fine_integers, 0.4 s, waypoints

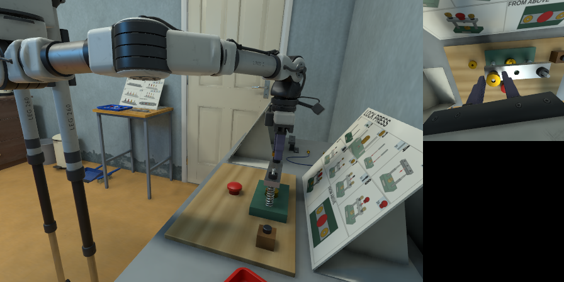R 776 357 140, 0 0 -100, 31 -95 0, 36. Base. Camera 901 -260 352, -46 84 -29, 87 49 4
77649,35734,13996,30987,4997,1,3642,0,0,0

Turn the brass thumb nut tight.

77643,35783,14022,28538,13057,11,2342,-4,-5,1
